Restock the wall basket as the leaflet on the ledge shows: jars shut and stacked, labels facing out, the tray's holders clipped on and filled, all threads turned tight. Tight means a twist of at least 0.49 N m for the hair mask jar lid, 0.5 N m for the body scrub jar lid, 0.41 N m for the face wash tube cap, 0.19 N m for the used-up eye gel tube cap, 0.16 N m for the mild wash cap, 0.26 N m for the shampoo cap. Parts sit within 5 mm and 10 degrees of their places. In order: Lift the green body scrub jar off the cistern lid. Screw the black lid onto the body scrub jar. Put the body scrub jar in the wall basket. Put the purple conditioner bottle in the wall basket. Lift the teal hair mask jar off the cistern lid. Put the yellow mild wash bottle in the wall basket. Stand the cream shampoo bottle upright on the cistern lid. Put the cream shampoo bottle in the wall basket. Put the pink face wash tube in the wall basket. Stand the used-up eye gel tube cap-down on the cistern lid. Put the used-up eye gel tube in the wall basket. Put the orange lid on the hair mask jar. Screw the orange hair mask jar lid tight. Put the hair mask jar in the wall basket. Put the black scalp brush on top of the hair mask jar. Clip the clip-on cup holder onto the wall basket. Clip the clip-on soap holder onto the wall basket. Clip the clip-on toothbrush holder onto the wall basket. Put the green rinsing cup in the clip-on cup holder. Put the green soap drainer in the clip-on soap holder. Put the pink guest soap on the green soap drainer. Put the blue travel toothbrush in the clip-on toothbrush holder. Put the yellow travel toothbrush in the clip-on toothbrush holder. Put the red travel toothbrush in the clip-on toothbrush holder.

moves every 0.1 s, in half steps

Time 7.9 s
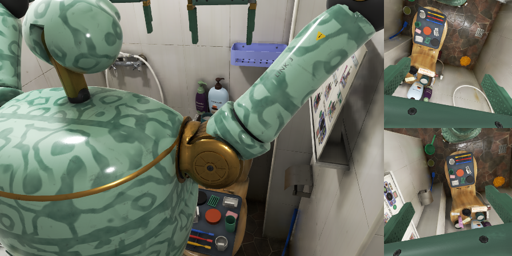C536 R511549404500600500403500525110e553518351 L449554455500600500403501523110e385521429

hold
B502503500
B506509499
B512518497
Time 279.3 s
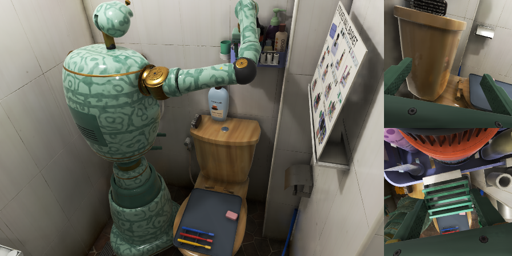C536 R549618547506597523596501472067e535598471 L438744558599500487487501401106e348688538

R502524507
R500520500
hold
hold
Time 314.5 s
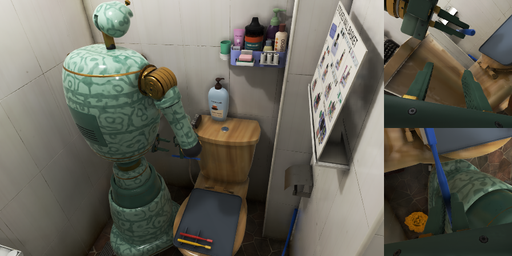C536 R464749532493595471472470409010e483686478 L445749553591500458479587455045e363690549

R474500599511530499500
R459504569508522500500
R448502543504510501500
R454502524
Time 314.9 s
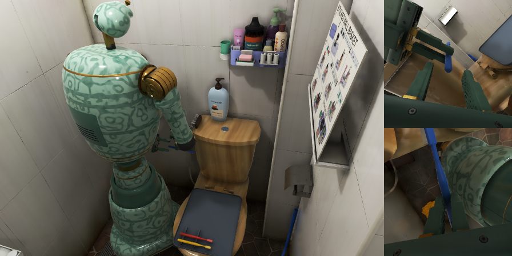C536 R456749548490597476459474413010e476688490 L445749553591500458479587455045e363690549

R465500515
R481500507
hold
hold
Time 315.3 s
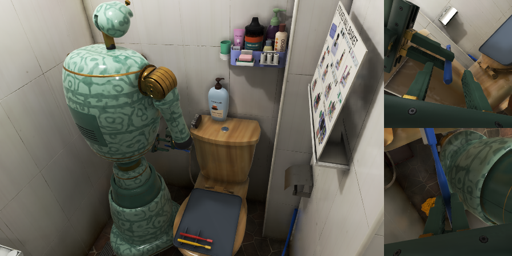C536 R452749550489597477459474413010e473688493 L444749553591500458479587455045e363690549

L501498498500500500479
L501498496500502500460
L501498496500502500460
L501498498500500500485
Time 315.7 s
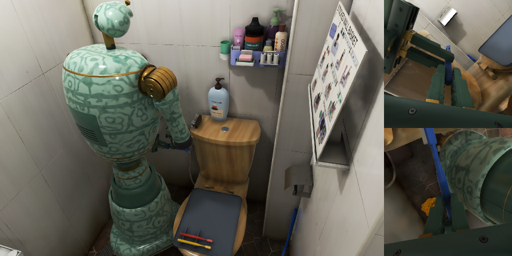C536 R452749550489597477459474413010e473688492 L445749553591500458479587455011e363690549

R498500499
R498500499500500500524
hold
hold
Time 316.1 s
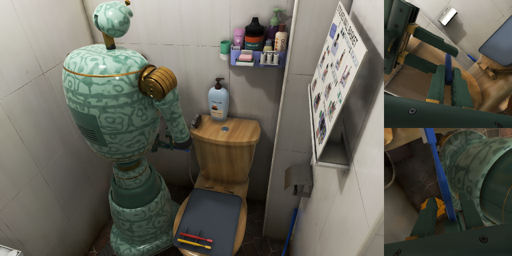C536 R451749550489597477459474412034e473688492 L445749553591500458479587455011e363690549

L500500500
R500500500502500501500 L500500500496500501500
R501502498505504510500 L500500500476500510500
R503504497508506517500 L500500500455500520500
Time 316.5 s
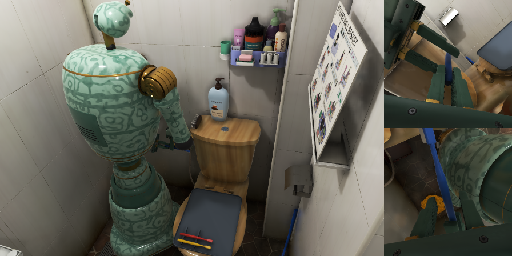C536 R452750550484597479459474413034e474688491 L445749553591500458475579445011e363690550

R503504497509506519500 L500498500428500531500
R502504499509504519500 L500498500409500540500
L498500499402502545500
L500500500402500545500
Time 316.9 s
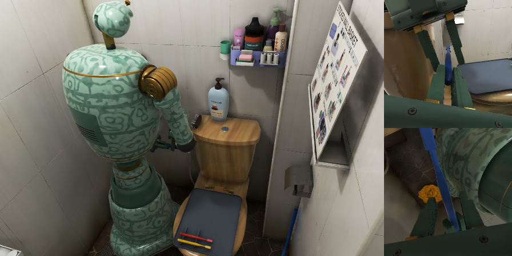C536 R452751549474595484459474412034e477688487 L445749553591500457458519411011e362690551

L500498500401500546500
L500498500399500546500
L498500499400500544500
L498500499400500544500
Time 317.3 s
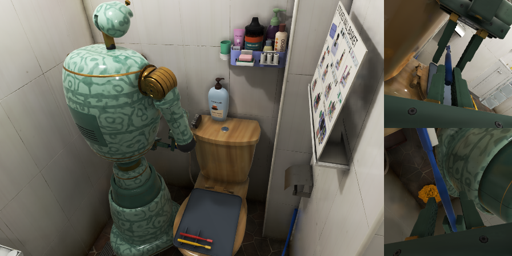C536 R452751549474595484459474412034e477688487 L445749553591499458465442426011e360690554

L500498500402500545500
L500498500401502546500
L500500500399502546500
R500500500 L500500500402500545500
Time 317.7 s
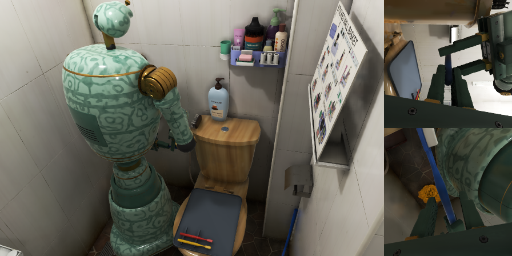C536 R452751549474595484459474412034e477688487 L445749553591500457490403479011e359690557

L500500500419500537500
L500498500440500527500
L501498498466500515500
hold
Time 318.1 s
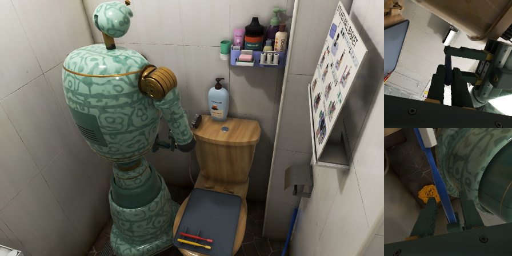C536 R452751549474595484459474412034e477688487 L445749553591500458511404525011e358690558

L498500499
R500500500500500500466
hold
hold
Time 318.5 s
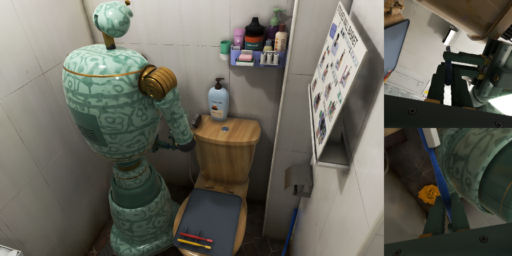C536 R452751550474595484459474412011e477688487 L445749553590500457511404525011e358690558

hold
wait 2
L500500500500500500534
hold
hold
